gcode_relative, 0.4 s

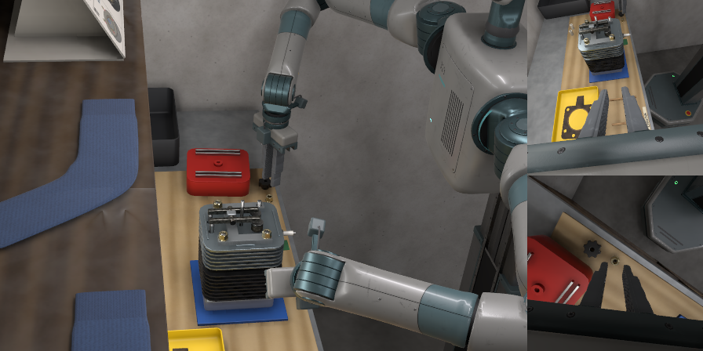R 413 -335 85, 0 0 -100, -43 90 0, 27. L 502 323 326, 0 -71 -71, -100 0 0, 24. Base. Camera 796 1455 1394, -16 -80 -58, -99 15 6

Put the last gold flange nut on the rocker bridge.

T1 G91 G1 X-0.4 Y0.3 Z-13.6 A0.0 B0.0 C-0.7 S27.3
T2 G91 G1 X-0.1 Y0.3 Z-0.1
